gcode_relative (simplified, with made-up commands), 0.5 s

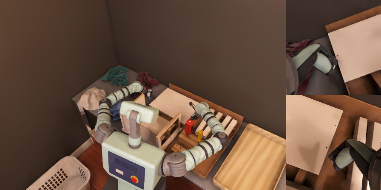R 620 -140 51, -34 55 -77, 77 -31 -56, 0, tips 18 37 68, 15 40 104, 5 36 63. L 693 216 65, -16 -44 -89, -99 7 14, 0, tips 18 -37 67, 14 -40 105, 5 -37 62. Base. Camera -439 -452 1373, 60 40 -69, 48 -87 -9

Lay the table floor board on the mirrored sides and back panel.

T1 G91 G1 X-1.5 Y1.7 Z-5.6
T2 G91 G1 X2.7 Y6.8 Z-11.7 A-0.1 B0.1 C-0.5 S0.0
